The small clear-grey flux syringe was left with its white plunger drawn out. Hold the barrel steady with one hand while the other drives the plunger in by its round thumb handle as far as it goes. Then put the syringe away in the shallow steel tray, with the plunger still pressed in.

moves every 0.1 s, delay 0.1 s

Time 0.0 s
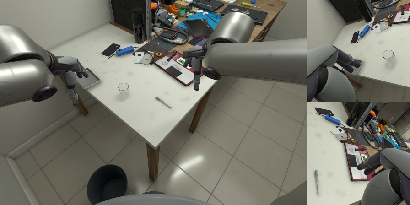C551 R537599365500600501490499600105t516488636i528615637m506616638r482616634 L439596346501600500509500400105t517512636i528385637m506384638r482384634

hold
Lm500501500
Lm500519500r501510502
Lm500542495r504541499
Lm500565476r506569479
Li500501500m500560461r505570459
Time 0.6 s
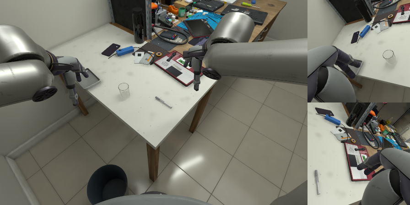C551 R537599365500600501490499600105t516488636i528615637m506616638r482616634 L439596346501600500509500400090t517512636i528385637m506425633r486423633

Lm500538466r503544463
hold
Lr500505490
Lr500503491
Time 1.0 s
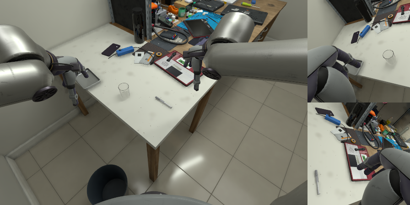C551 R537599365500600501490499600105t516488636i528615637m505616638r482616634 L439596346501600500509500400071t517512636i528386637m506463599r489467596

Rm500498500
Rm500480500r501490502
Rm500458495r504459498
Rm500435476r506431479
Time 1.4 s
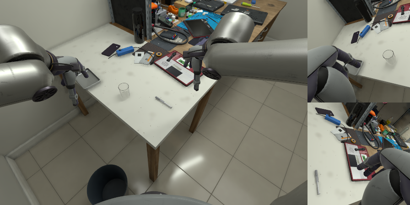C551 R537599365500600501490499600101t516488636i528615637m506597638r484603636 L439596346501600500509500400071t517512636i528386637m506463599r489469589

Rm500440461r505430459
Rr503457464
Rr501481473
Rr500494487
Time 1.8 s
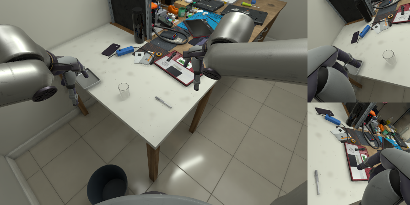C551 R536599365500600501490499600071t517488636i528615637m506537600r489534597 L439596346501600500509500400071t517512636i528386637m506463599r489469589

Ri500499500m500499498r500497492 Li500501500
R501501500499500502500t500506501i499494501r500499496 L505504503500501500500t500494501i499509501
R502502501498500504500t500511501i499488501 L512510508500503500500t500489501i499515501
R503504502497501507500t500512501i499486501 L520518515500505500500t500488501i499514501
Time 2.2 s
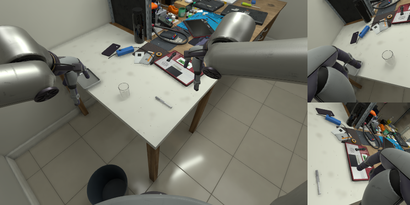C551 R537599365497600499490501600062t517493637i528609638m505536599r489531589 L441598347501600500507500400061t517507637i528394638m505463599r489469589

R504506502496502509500t500512500i499488500 L527524520500506500500t500488500i499512499
R506507502494502511500t500511500i499490500 L532527523500508500500t500490499i499511490
R506507503494501512500t500512500i499490500 L534529524500509500500t500490493i499511483
R507508503494501513500t500504500i500497500 L535531525500508499500t500489485i499512478
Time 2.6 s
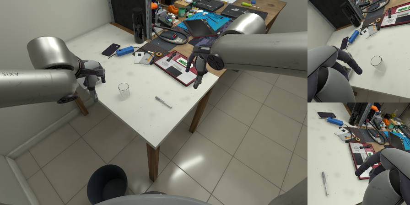C551 R538602366481598492492507599041t517508637i526594639m506536599r489531588 L454610357500600499496499400039t517492636i526410630m505463599r489469588

R507508503494502513500t500512499i499489499m500499496r500499496 L534530525501508499500t500487481i499511484
R506508503493502513500t500503500i500498500m500500501r500500499 L535530525501509500500t500489484i499511491
R506508502493501513500t500506500i499493500m500500499 L535529525501509499500t500489489i499510497
R506508503494501514500t500498500i500502500m500501502r500500502 L535530526501508499500t500491494i500506499
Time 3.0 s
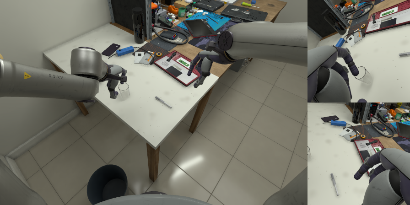C551 R540605367465592484492514599030t517515637i526588638m506536597r489530586 L468621366500600499485499401019t517479617i526423614m505463599r489469588

R505509503494502513500 L534529526501508499500t500498499i500502499m500500499
R506509503493502513500m500500501r500500501 L534529526500508499500t500495499i499506498m500502496r500501496
R506508502493501513500 L534529526500508500500t500499500i500501500m500500499r500500499
R506507502494501512500 L535529526501508500500t500495498i500503499m500501498r500501498
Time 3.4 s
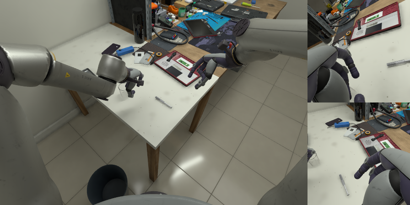C551 R543609368445580476491523597033t517513637i526589638m505536599r489531588 L485636379500600499471499404007t517471613i525430613m505464597r489470586

R505507502495501511500 L533529525501508499500t500499499i500498501m500499502r500500502
R504507502496501509500 L530527523501507499500
R504506502496501508500 L526524521501505500500
R502504501497501506500 L521518517501503499500i500499501
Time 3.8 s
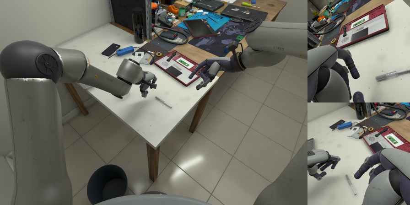C551 R544611369434569472489528595033t517513637i526589638m505536599r489531588 L498649388499600499462499408007t517470612i525428614m505463598r489470588

R502503501498501504500 L516514513501502499500
R501501500499500503500 L509508508501502500500
L504503504
R500500500 L501500502
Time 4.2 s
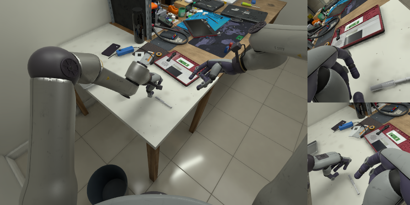C551 R544612369430566471488529595033t517513637i526589638m506536599r489531588 L503653392500600500459500409008t517470612i525428614m506463598r489470588

hold
hold
L504505500
L510515500
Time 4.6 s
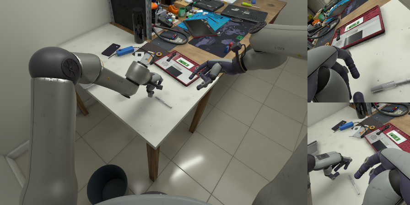C551 R544612369430566471488529595033t517513637i526589638m506536599r489531588 L503654392500600500459500409008t517470612i525428614m506463598r489470588

L515524499
L517530499
L513530500
L506526500
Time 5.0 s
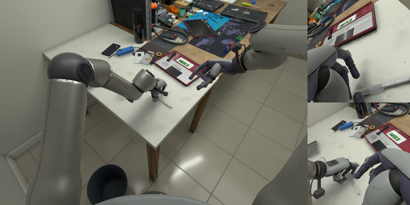C551 R544612369430566471488529595033t517513637i526589638m506536599r489531588 L510666391499600500459500409008t517470612i525428614m505463598r489470588

L501518500
L500512500
L500506500
L500505499
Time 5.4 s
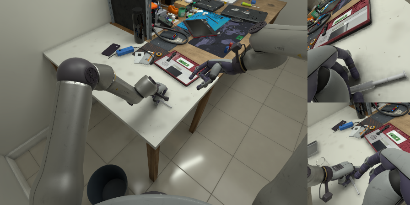C551 R544612369430566471488529595033t517513637i526589638m505536599r489531588 L510671392500600501459501409007t517470612i525429613m505463598r489470588

Lt500500501
Li500498502
hold
Lt500495501i500503502
hold
Li500504501
Lt500497500i499504501
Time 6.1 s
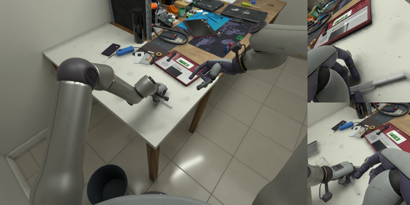C551 R544612369430566471488529595033t517513637i526589638m506536599r489531588 L510670392500600501459501409003t517467613i525431613m505463598r489470588

Li499504501
Li499504501
Lt501498500i500504501
Lt501497500i500504501
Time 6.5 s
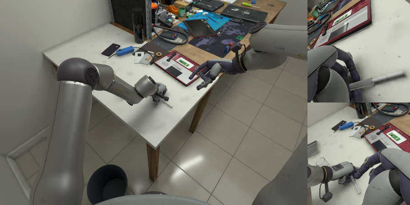C551 R544612369430566471488529595033t517513637i526589638m506536599r489531588 L510671392500600501459501409000t517465612i524436613m505463598r489470588

Lt501496501
Lt500500501i500499501
Lt501498499i500501499m500501498r500500498
Lt501495497i500504497m500502495r500502495
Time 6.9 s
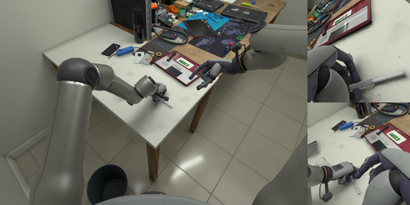C551 R544612369430566471488529595033t517513637i526589638m505536599r489531588 L510671392500600501459501409000t517463612i524439613m506463598r489470588

Lt501494498i500506497
Lm500502495r500501495
Lt500495498i499507497m500502495r500501495
Lm500502495r500501495
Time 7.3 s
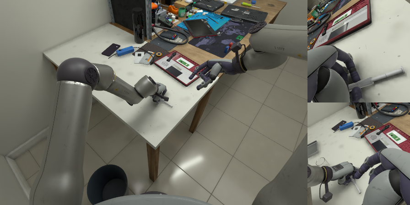C551 R544612369430566471488529595033t517513637i526589638m505536599r489531588 L510671392500600501459500409000t517461612i524439612m506466593r489471582

Lm500502495r500501495
Lm500501495r500501495
Lm500501495r500501495
R498502501 L500498500m500501495r500500495
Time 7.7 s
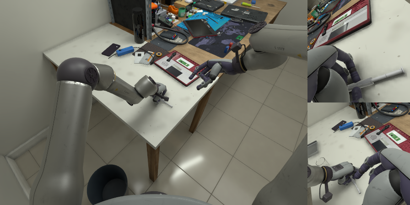C551 R544612369430566471488529595033t517513637i526589638m506536599r489531588 L510671392500600501459500409000t517461612i524439613m506468586r489473576

R496504501 L500488500m500501495r500500496
R493507501 L498474499500498500500
R491509503 L496462499500496500500t501495496m500500497r500499498
R487511504 L491456499500492500500
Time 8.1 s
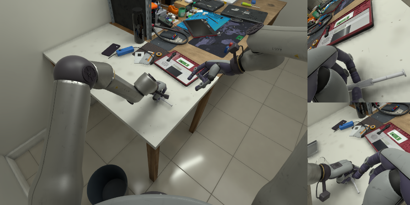C551 R543614369430566471488529595033t517513637i526589638m505536599r489531588 L510665391500600500460500408000t517461613i524440613m506469581r489473572

R483512504 L486453498500486500500m500499498
R482510504 L482452497500483500500
R482507505 L481453496500483501500
R483504505 L482458496500485501500
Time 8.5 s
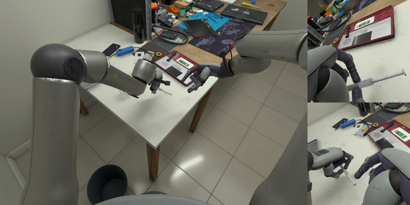C551 R535619371430566471487529595033t517513637i526589638m505536599r489531588 L503642391501600500481501402000t517460613i524440613m505468579r489472571

R485502504 L485464497500487501500
R487500503500501500500 L488471498500489501500
R490500503 L492478498499491501500
R493500502 L495486499
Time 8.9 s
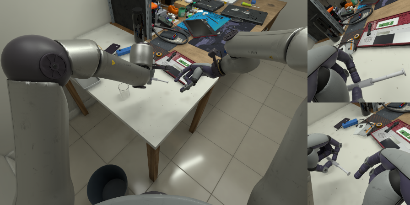C551 R529620373430566471488529595033t517513637i526589638m506536599r489531588 L497628389501600500499500400000t517460613i524440613m506468579r489472571

L498494500500498501500
hold
hold
R500500500
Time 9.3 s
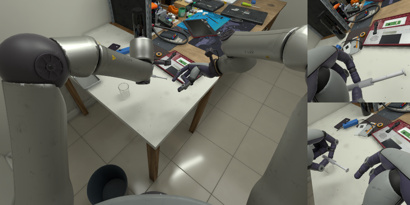C551 R527620373430566471488529595033t517513637i526589638m506536599r489531588 L496626389500600500503500400000t517460613i524440613m505468579r489472571

R495498500 Li499506497
R490495500
R488496501
R488499503
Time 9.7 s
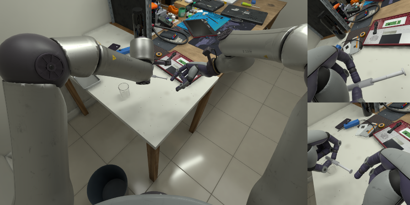C551 R524618373430566471488529595033t517513637i526589638m506536599r489531588 L496626389500600500502500400000t517460613i524439613m505468579r489472571

R489501504
R490501503
R491500503
R491500503
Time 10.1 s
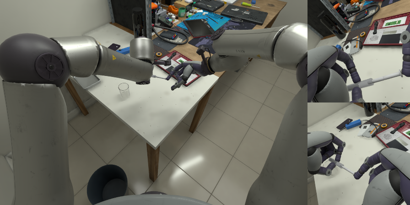C551 R520618375430566471488529595032t517513637i526588638m505536599r489531588 L496626389500600500503500400000t517460613i524439613m505468579r489472571

R491501503
R490501503
R490501503
R491501502i500502500
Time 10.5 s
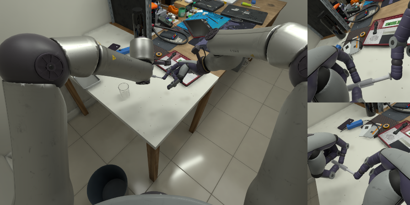C551 R515619376430566471488529595032t517513637i526588638m506536599r489531588 L496626389500600500503500400000t517460613i524439613m505468579r489472571

R495500501
hold
Ri501506500
hold
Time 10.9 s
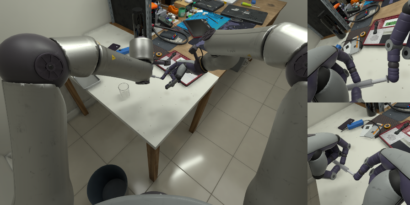C551 R515619376430566471489529595031t517513637i526585638m506536599r489531588 L496626389500600500503500400000t516460613i524439613m505468579r489472571

R500500500i501508501 L500500500
R509499497 L492502503500499500500
R521497493i501507501 L481506508500498500500
R531492490i500499500 L468509512501496501500
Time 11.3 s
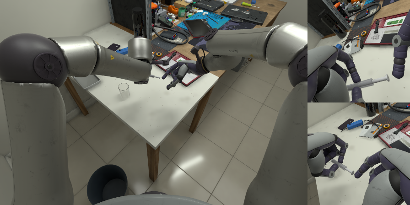C551 R519618375430566471488529595034t517513637i526593639m505536599r489531588 L492627391500600500504500400000t517460613i524439613m505468579r489472571

R534488489 L458511515501495501500
R531485491i500496499 L454513517500495501500
R525485493 L453513519500495501500
R519488494i500499500 L452513518500495501500
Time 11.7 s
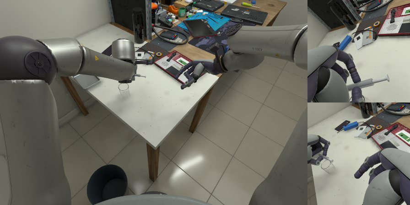C551 R532612371430566472488529595033t517513637i526589638m505536599r489531588 L472632398498600500511500401000t517460613i524439613m505468579r489472571

R513491496 L451513518500494501500
R506495498 L451514519501494501500
R502499499 L452514519501495501500
L452513518501495501500
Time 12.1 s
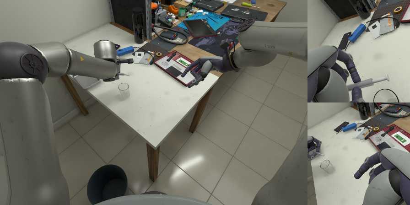C551 R536610370430566471488529595033t517513637i526589638m505536599r489531588 L454638405498600500519501402000t517460613i524439613m505468579r489472571

L452513518501494501500
L452513518500494501500
L452513518500495501500t501495495i500505497
L452514518501495501500
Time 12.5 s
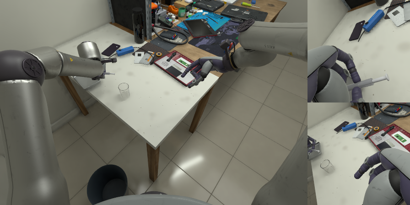C551 R536610370430566471488529595033t517513637i526589638m505536599r489531588 L430644414497600500527501404000t517460613i524439613m506468579r489472571

L453516518501495501500
L456520518501495501500
L460522516
L466523514500498501500
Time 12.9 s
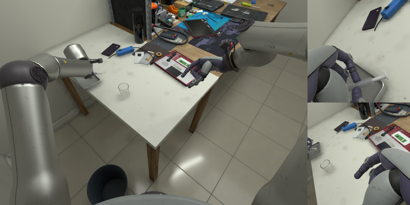C551 R536610370430566471488529595033t517513637i526589638m505536599r489531588 L411653422496600500533501406000t517460613i524439613m506468579r489472571

L471521512
L479518509
L486513506
L493507503
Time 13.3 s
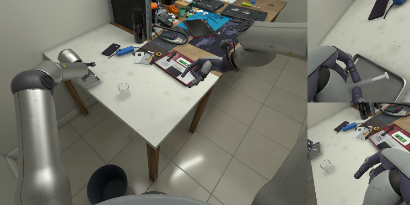C551 R536610370430566471488529595033t517513637i526589638m505536599r489531588 L401660425496600500534501406000t517460613i524439613m506468579r489472571

hold
hold
hold
L500506501
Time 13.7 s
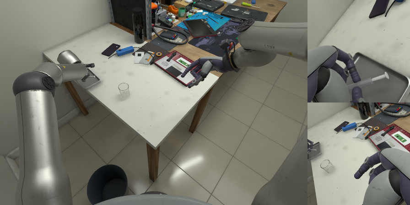C551 R536610370430566471488529595033t517513637i526589638m506536599r489531588 L400661426495600500534502406000t517460613i524439613m505468579r489472571

L500512501
L500515500
L500513500
L500511500
